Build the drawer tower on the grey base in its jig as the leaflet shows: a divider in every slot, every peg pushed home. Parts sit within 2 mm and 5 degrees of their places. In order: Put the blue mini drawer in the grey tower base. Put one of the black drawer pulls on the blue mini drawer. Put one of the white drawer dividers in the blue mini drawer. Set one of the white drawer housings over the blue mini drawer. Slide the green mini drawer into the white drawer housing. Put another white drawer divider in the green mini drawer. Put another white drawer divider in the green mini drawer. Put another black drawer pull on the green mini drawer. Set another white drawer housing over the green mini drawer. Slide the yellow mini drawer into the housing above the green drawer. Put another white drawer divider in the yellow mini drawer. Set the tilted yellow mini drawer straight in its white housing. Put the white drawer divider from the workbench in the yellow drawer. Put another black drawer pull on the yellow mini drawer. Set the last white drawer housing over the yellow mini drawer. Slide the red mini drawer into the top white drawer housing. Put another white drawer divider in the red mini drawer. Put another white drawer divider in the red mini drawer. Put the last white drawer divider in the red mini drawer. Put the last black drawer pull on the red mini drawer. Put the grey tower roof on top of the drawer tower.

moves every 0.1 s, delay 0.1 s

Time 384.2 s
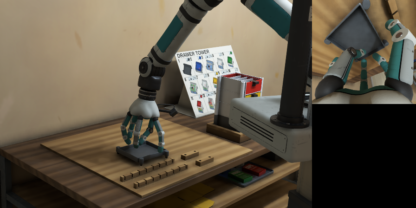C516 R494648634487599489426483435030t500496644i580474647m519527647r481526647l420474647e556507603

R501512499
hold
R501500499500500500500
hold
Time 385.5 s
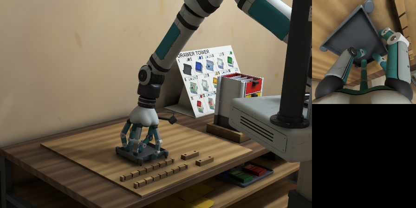C516 R494653633487599489426483435030t500496644i560483650m519527647r481526647l439483650e554511604

hold
hold
R501489500
R501477500
R502462499
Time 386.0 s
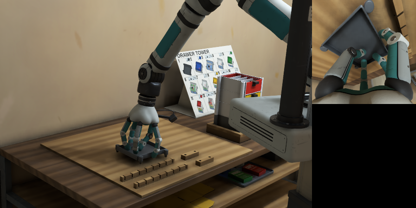C516 R493650633487599489426483435030t500496644i560483650m519527647r481526647l439483650e554510604

R503452500
R507449504500506500500
R514452509499512500500
R524460518499516500500
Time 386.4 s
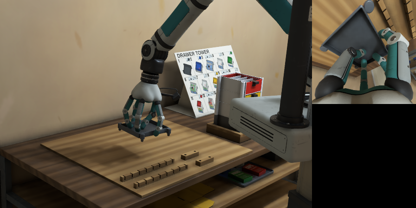C516 R495630635486598490422483440030t500496644i560483650m519527647r481526647l439483650e563499599

R532470526500517500500
R537476529500517499500
R538477529500517499500
R538478530500517500500
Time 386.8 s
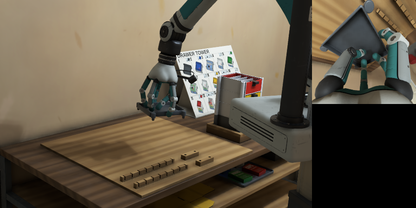C516 R510617646484598493409483462030t500496644i560483650m519527647r481526647l439483650e575489598

R538478530500517500500
R538478530500518499500
R538478529500518499500
R539478529500517500500
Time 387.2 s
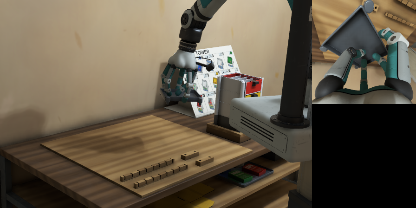C516 R526608660483598497402482489030t500496644i560483650m519527647r481526647l439483650e586484598

R539478530501517500500
R538478530501517499500
R538479530500517499500
R538480532500517500500
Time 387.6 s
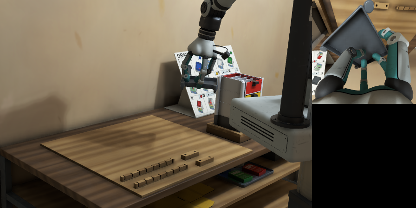C516 R543598674483598502403483515030t500496644i560483650m519527647r481526647l439483650e594481598

R539482532500517500500
R539485533500518499500
R539489533500518499500
R538492534501517500500
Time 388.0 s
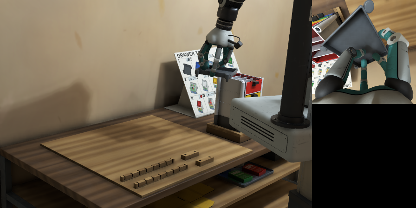C516 R560591689484599506410483541030t500496644i560483650m519527647r481526647l439483650e600481600

R538494535501517500500
R538497536500517500500
R537499536500516499500
R532503531501512499500
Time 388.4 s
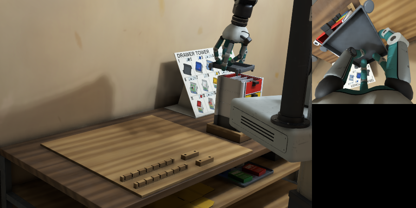C516 R576589706486599510424483563030t500496644i560483650m519527647r481526647l439483650e604485607

R526507524501508500500
R516510514
R507511506
R502506501
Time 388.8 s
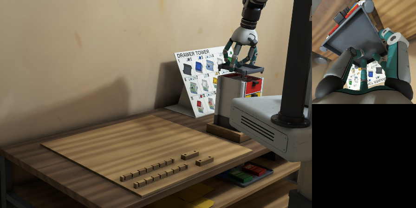C516 R586593715487598512431483570030t500496644i560483650m519527647r481526647l439483650e607490615

R501501499
hold
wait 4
R500499498
hold
